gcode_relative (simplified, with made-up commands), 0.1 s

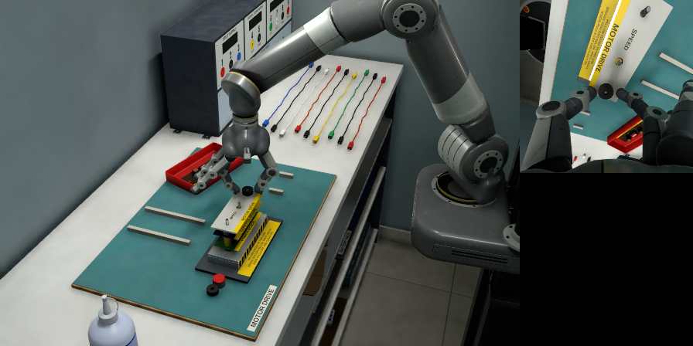R 569 58 153, 0 0 -100, 96 26 0, 34, tips 0 -29 176, 30 125 157, 0 28 178, -30 122 159. Base. Camera 207 1214 992, 23 -80 -55, -96 -27 -1

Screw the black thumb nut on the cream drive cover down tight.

G91 G1 X-0.5 Y0.2 Z-0.8 A0.0 B-0.1 C11.9 S23.1
